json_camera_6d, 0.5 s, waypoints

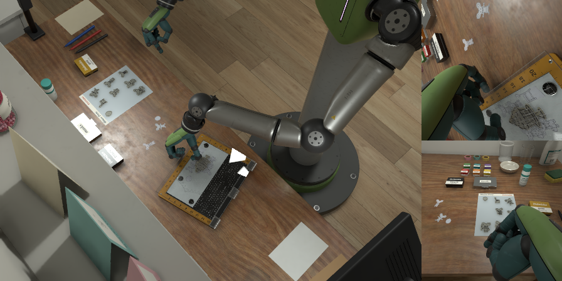R -164 -298 1710, 21 84 50, -91 35 -20, 0, tips 21 44 80, 17 48 124, 6 44 74, -10 40 66, -22 38 59. L -77 63 1619, 18 89 42, 87 5 -49, 24, tips 16 -20 106, 16 -74 108, 6 -43 74, -10 -40 66, -21 -39 60. Camera 1479, 2 -48 -88
{"right": {"position": [-0.164, -0.298, 1.710], "rotation": [0.346, 0.412, -0.843, -0.913, 0.353, -0.202], "gripper": 0.000, "thumb": [0.021, 0.044, 0.080], "index": [0.017, 0.048, 0.124], "middle": [0.006, 0.044, 0.074], "ring": [-0.010, 0.040, 0.066], "little": [-0.022, 0.038, 0.059]}, "left": {"position": [-0.077, 0.063, 1.619], "rotation": [0.454, -0.454, 0.767, 0.873, 0.053, -0.485], "gripper": 0.024, "thumb": [0.016, -0.020, 0.106], "index": [0.016, -0.074, 0.108], "middle": [0.006, -0.043, 0.074], "ring": [-0.010, -0.040, 0.066], "little": [-0.021, -0.039, 0.060]}}

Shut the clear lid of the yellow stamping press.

{"right": {"position": [-0.164, -0.298, 1.710], "rotation": [0.346, 0.412, -0.843, -0.913, 0.353, -0.202], "gripper": 0.000, "thumb": [0.021, 0.045, 0.080], "index": [0.017, 0.048, 0.125], "middle": [0.006, 0.044, 0.074], "ring": [-0.009, 0.040, 0.067], "little": [-0.022, 0.038, 0.059]}, "left": {"position": [-0.079, 0.064, 1.624], "rotation": [0.454, -0.453, 0.767, 0.873, 0.054, -0.485], "gripper": 0.024, "thumb": [0.017, -0.020, 0.106], "index": [0.016, -0.074, 0.107], "middle": [0.006, -0.043, 0.074], "ring": [-0.010, -0.040, 0.066], "little": [-0.021, -0.039, 0.060]}}
